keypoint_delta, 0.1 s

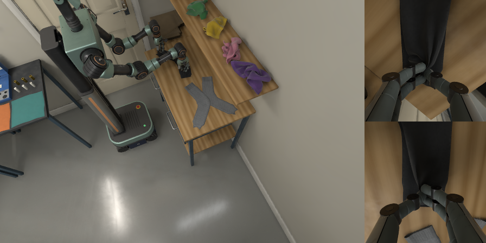R -61 1303 1096, 9 99 8, 93 -12 35, 0, tips 0 -7 145, 12 1 147, -12 3 147. L -261 1306 1311, 6 100 -5, -38 -2 -93, 0, tips 0 6 146, 12 -7 147, -12 -6 146. Base. Camera 2148, -6 90 44, 100 6 0

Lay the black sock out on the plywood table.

R494508493491500506492501505t500522487i500482490m500481490 L495508500498500496499500496t500475486i500520490m500516492 B500500500
